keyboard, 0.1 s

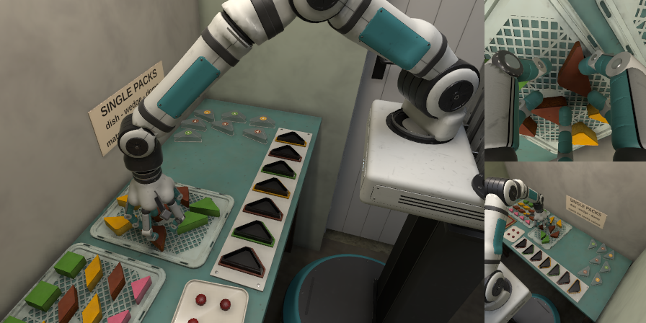R -201 607 527, 0 100 0, -91 0 41, 60, tips 0 -38 147, 36 -12 146, 22 30 146, -22 31 147, -36 -12 146. Base. Camera 662, 0 62 78, 100 0 0

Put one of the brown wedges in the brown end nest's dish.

> a1 f1 s2
